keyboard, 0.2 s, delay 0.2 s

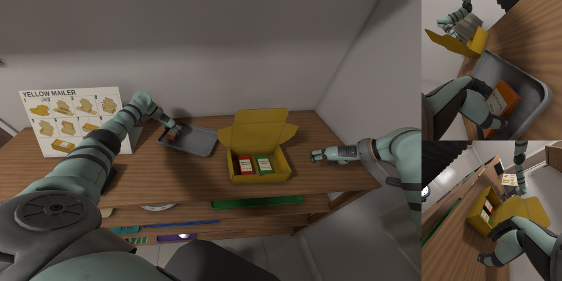R 368 441 302, 8 94 34, -95 -2 30, 35, tips 13 16 104, 17 63 106, 3 63 105. L -207 534 566, 8 97 22, -93 0 36, 47, tips 13 -7 105, 17 -66 106, 3 -67 105. Base. Head 24 43. Camera 1420, -2 73 68, 100 3 0

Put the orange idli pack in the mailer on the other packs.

L> r24 x15
